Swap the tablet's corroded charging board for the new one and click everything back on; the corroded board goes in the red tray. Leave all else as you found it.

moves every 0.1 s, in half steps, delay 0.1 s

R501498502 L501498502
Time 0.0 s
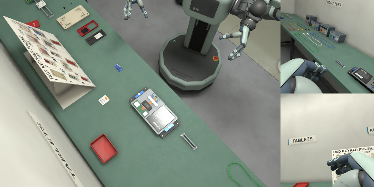C567 R493707437522536409417458463080t513490603i518589604m503590605r489590602e473719546 L588714397415549479470488595080t513510603i518411604m503411605r489410602e681696428

R501494502 L501494502
R501482502e500484500 L503484501e500484500
R503468501e500468500 L503468501e500468500
R503454503e499456498 L501454502e500458500
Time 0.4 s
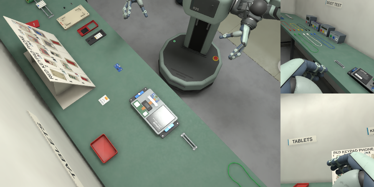C567 R492704437522536409417458463080t513490603i518589604m503590605r489590602e473718546 L588712397415549479470488595080t513510603i518411604m503411605r489410602e681694428

R503448503e501452497 L501448502e498456501
R501450502e501454497 L502450504e498456501
R501456502e499458498 L503456503e500458500
R501458502e500458500 L503458501e500458500
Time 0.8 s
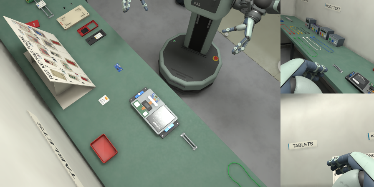C567 R493694437522536409417458463080t513490603i518589604m503590605r489590602e473708546 L588701398415549479470488595080t513510603i518411604m503411605r489410602e681685428

R503458501e500456500 L501458502e499458498
R503458501e500458500 L501458502e499458498
R501458502e500458500 L501458502e500458500
R501460502e500460500 L501460502e500460500
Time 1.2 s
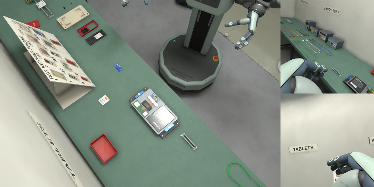C567 R493686437522536409417458463080t513490603i518589604m503590605r489590602e473699546 L588693397415549479470488595080t513510603i518411604m503411605r489410602e681676428

R503468501e498466501 L501470502e501464497
R503484501e498480501 L503484501e500478496
L503496501
hold
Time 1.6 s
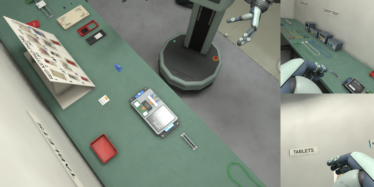C567 R493680437522536409417458463080t513490603i518589604m503590605r489590602e473692546 L588687397415549479470488595080t513510603i518411604m503411605r489410602e681669428

hold
R502496504
hold
B504503498
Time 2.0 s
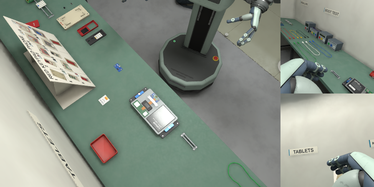C567 R493680437522536409417458463080t513490603i518589604m503590605r489590602e473692546 L588687397415549479470488595080t513510603i518411604m503411605r489410602e681669428

B513510493
B524519487
B534527482
B541532479
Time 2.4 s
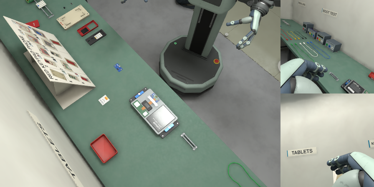C567 R492680433519536409416458466080t513490603i518589604m503590605r489590602e474692542 L587686391415549481472489595080t513510603i518411604m503411605r489410602e681669420

B547536476
B549538475
B550538474
B547536475
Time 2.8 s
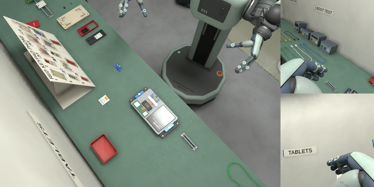C567 R490680413513536408414458472080t513490603i518589604m503590605r489590602e480692527 L582687365414549487479488597080t513510603i518411604m503411605r489410602e678669390

B542532478
B535527482
B526520486
B515513491
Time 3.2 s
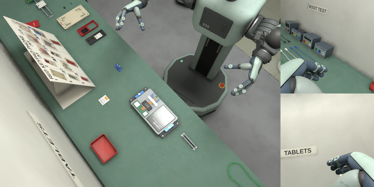C567 R488680398507537407412458477080t513490603i518589604m503590605r489590602e485692511 L576687344413549493485488598080t513510603i518411604m503411605r489410602e673669362

hold
hold
hold
hold
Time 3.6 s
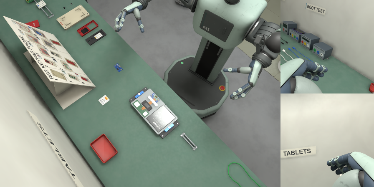C567 R488680398506536407412458478080t513490603i518589604m503590605r489590602e486692508 L575687342413549494486489598080t513510603i518411604m503411605r489410602e672669356

hold
hold
hold
hold
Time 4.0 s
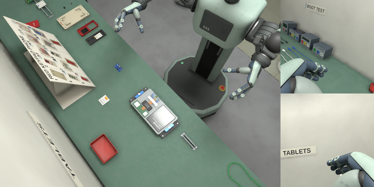C567 R487680397506537407412458478080t513490603i518589604m503590605r489590602e486692508 L575687341413549494486488598080t513510603i518411604m503411605r489410602e672669356

hold
hold
hold
Ri499500500m500492500r500497501
Ri497500500m500471494r500480499
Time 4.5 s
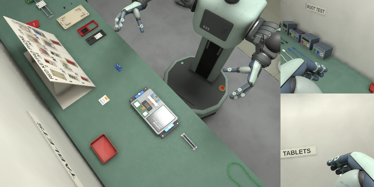C567 R487680397506536407412458478080t513490603i518589604m503590605r489590602e486692508 L575687342413549494486488598080t513510603i518411604m503411605r489410602e672669356

Ri496500500m501453476r501451484
Ri496500500m502457463r502448462
Rm502475466r502465457
hold
